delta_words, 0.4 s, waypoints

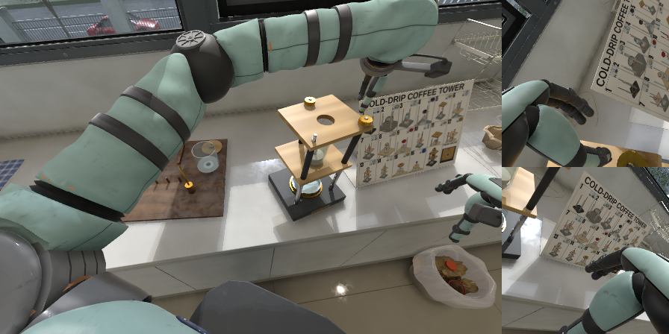R 340 329 159, 0 100 0, 38 0 93, 81, tips 13 -10 103, 18 89 104, 3 90 105. L 257 267 411, 0 100 -1, -40 0 -92, 39, tips 12 -14 104, 20 -65 105, 5 -66 105. Base. Head 22 45. Camera 1382, -3 77 64, 100 4 0

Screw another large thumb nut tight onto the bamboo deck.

R right 1t500500500 L left 3 up 1 near 28 open 1t500500500i500499500m500500500 B500500500
